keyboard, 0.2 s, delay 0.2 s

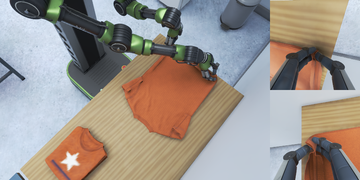R 430 1074 472, 50 74 -45, -70 4 -71, 0, tips 0 -7 145, 12 1 146, -12 4 146. L 212 1076 673, -7 96 -28, 67 26 70, 0, tips 0 3 144, 12 -6 146, -12 -8 148. Base. Camera 1102, 0 94 35, 100 -1 0

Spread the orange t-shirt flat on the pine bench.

R> d1 r1 z44 thumb 0 -1 0 index 0 6 -1 middle 0 3 -1 L> d2 w1 z45 thumb 0 2 -1 index 0 -5 0 middle 0 -1 0
